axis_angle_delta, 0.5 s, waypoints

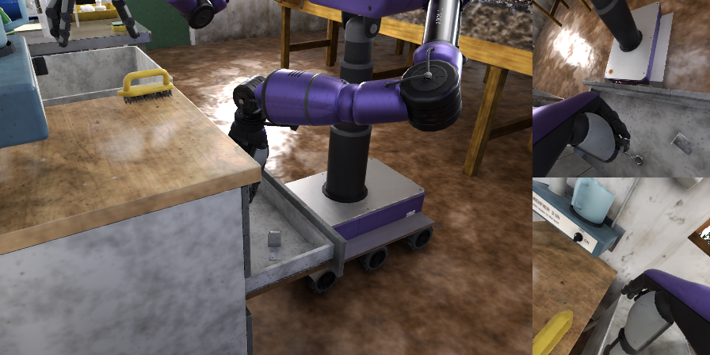R 911 -97 1041, 0 0 -100, 100 0 0, 168, tips 26 -18 216, 37 182 218, 7 183 219, -22 184 213, -49 181 180. L 616 249 585, 41 26 -88, 52 73 45, 0, tips 24 -72 216, 37 -89 219, 7 -88 218, -22 -88 213, -48 -92 191. Camera 1085 1249 1312, -41 -76 -51, -88 48 0

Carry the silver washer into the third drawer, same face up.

right position: 0.0 0.0 0.0; rotation: -0.25 0.87 0.42 0.1
left position: 0.8 -0.3 -8.3; rotation: -0.80 -0.59 0.12 1.1; thumb: 0.3 -1.0 -0.3; index: -0.1 0.8 -0.3; middle: 0.0 0.2 -0.1; ring: 0.0 -0.1 0.0; little: 0.0 0.0 0.0
